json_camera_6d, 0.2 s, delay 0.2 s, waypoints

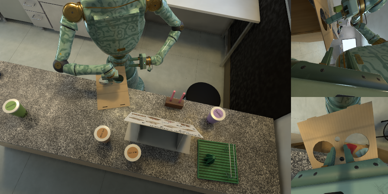R -249 -132 1354, -9 17 98, 99 -12 12, 26. L -115 -253 1379, -99 12 -11, -1 -71 -70, 40. Base. Camera 2052, 5 -43 -90
{"right": {"position": [-0.249, -0.132, 1.354], "rotation": [-0.136, -0.978, 0.159, 0.986, -0.118, 0.116], "gripper": 0.026}, "left": {"position": [-0.115, -0.253, 1.379], "rotation": [0.164, 0.693, -0.702, -0.008, -0.711, -0.703], "gripper": 0.040}, "base": [0.000, 0.000, 0.000]}

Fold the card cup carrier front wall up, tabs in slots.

{"right": {"position": [-0.249, -0.131, 1.356], "rotation": [-0.140, -0.977, 0.163, 0.986, -0.122, 0.117], "gripper": 0.044}, "left": {"position": [-0.115, -0.253, 1.379], "rotation": [0.164, 0.686, -0.709, -0.016, -0.717, -0.697], "gripper": 0.040}, "base": [0.000, 0.000, 0.000]}
